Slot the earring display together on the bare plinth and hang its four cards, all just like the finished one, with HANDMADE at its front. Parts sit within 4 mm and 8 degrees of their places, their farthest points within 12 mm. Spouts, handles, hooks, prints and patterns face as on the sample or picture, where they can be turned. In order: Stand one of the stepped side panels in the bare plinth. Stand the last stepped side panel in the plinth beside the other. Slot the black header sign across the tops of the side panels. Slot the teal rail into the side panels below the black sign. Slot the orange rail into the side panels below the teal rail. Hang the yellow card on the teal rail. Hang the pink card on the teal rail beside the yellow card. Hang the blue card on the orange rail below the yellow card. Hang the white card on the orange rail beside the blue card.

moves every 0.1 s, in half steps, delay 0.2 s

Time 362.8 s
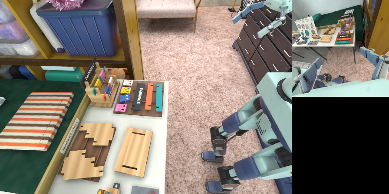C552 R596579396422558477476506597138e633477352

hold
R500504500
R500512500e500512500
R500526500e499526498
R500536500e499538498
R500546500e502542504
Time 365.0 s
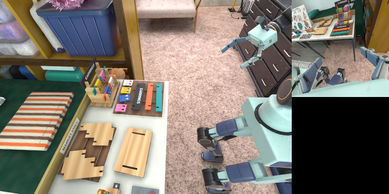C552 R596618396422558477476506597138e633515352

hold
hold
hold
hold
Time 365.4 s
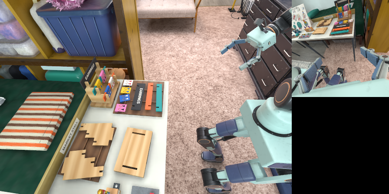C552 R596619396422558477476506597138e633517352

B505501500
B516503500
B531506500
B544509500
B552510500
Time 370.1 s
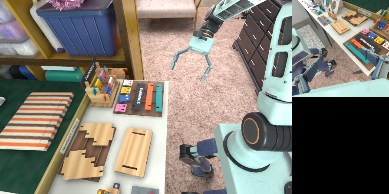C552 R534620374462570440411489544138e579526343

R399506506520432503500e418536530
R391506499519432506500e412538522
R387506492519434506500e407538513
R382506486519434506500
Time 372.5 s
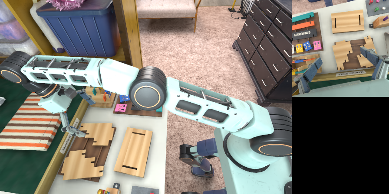C552 R433625322531595500498500400138e498570311

hold
hold
R499520498500500500484e501500511
R498546496e504496516
R498568496e504496516
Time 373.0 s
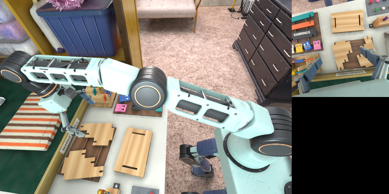C552 R433627322531595500498500400135e498571312

R497580495e500504513
R497580495
R499572498500500500500
R500550500
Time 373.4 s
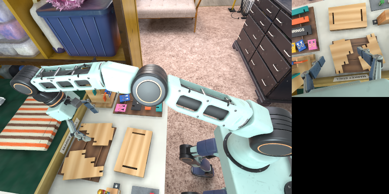C552 R433641321531595500498500400122e499572314

R500532500
hold
R500504500
hold
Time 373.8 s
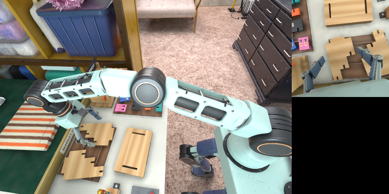C552 R433651321531595500498500400122e498574315

hold
hold
R500512500
R500524500
R500528500
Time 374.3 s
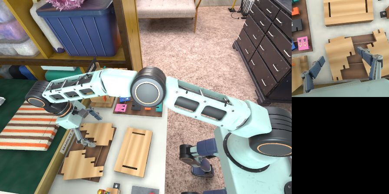C552 R433651321531595500498500400122e498574315

R500524500
R499518498
R498510501
R500504500
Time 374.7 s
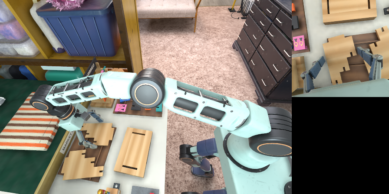C552 R433657321531595499498500400122e497576315

R500502500
hold
R500500500500500500479
hold
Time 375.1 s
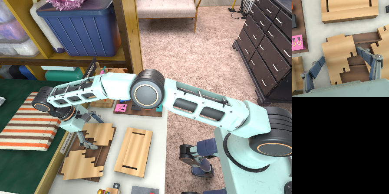C552 R433658321531595500498500400122e497576315

hold
hold
hold
hold
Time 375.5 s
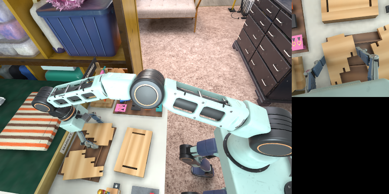C552 R433658321531595500498500400112e497576315

R500498500
R500490500
R500480500
R500474500
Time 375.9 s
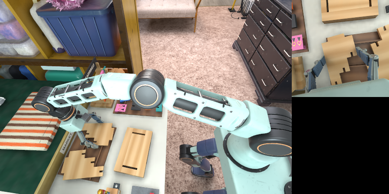C552 R433657321531595500498500400112e497576315

R500474500
R500482500
R500490500
R500496500
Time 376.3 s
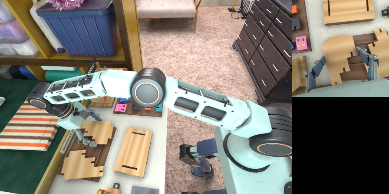C552 R433652321531595500498500400112e498574315

hold
hold
R507494496493496504500
R515488494485490506500
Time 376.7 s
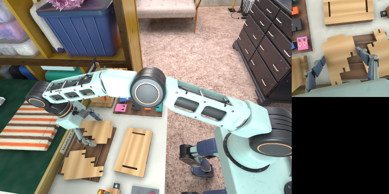C552 R433652321531595500498500400112e498574315

R522482495477484508500
R527482490472482508500
R530480488472480511500
R529478487470480512500
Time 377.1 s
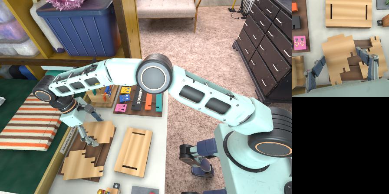C552 R438648319526596486511482402112e505564323

R529478487470480512500
R531480486471480513500e545472551
R531482481472480515500e548476552
R529482482473480517500
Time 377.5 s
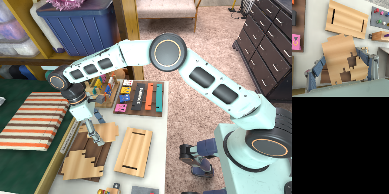C552 R444644316521593471527466410112e514556333

R526484481473480517500
R528482480474482519500
R527484479475482520500
R527486479475482520500
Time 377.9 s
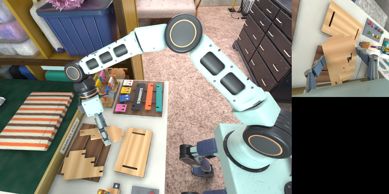C552 R450641311513588455545454424112e524551342

R526486477473482521500
R528486476474484523500
R528488476476484524500
R525488475476486524500
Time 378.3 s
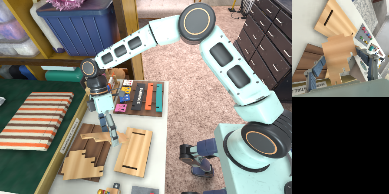C552 R457637306505579439565451442112e534550351

R526490472476486527500
R526490472476486527500
R524492473478488527500
R524494473478488527500
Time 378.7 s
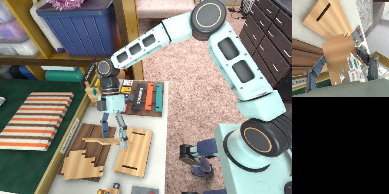C552 R462635300498569427578456456112e544553360

R525494471479488529500
R524494469480490531500
R524496469480492531500
R523500472480492531500
